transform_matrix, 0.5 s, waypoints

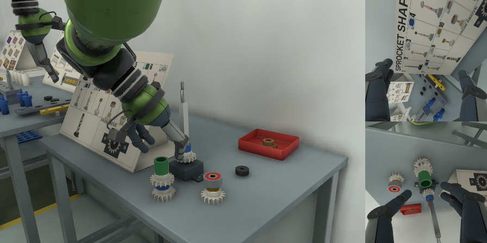R 266 -169 107, 48 7 -88, 4 99 11, 58, tips 0 -38 146, 12 37 147, -12 36 147. L 402 220 263, 69 0 -72, -72 0 -69, 126, tips 0 75 145, 12 -74 147, -12 -74 147. Base. Camera -205 -493 350, 82 48 -32, 49 -87 -4
right matrix: -0.879 0.045 0.476 0.266 0.091 0.993 0.074 -0.169 -0.469 0.108 -0.877 0.107; gripper: 0.058; thumb: 0.000 -0.038 0.146; index: 0.012 0.037 0.147; middle: -0.012 0.036 0.147
left matrix: -0.002 -0.721 0.693 0.402 -1.000 0.000 -0.003 0.220 0.002 -0.693 -0.721 0.263; gripper: 0.126; thumb: 0.000 0.075 0.145; index: 0.012 -0.074 0.147; middle: -0.012 -0.074 0.147
base: 0.000 0.000 0.000

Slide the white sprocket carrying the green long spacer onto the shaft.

right matrix: -0.880 0.045 0.473 0.266 0.091 0.993 0.074 -0.168 -0.466 0.108 -0.878 0.049; middle: -0.012 0.037 0.147
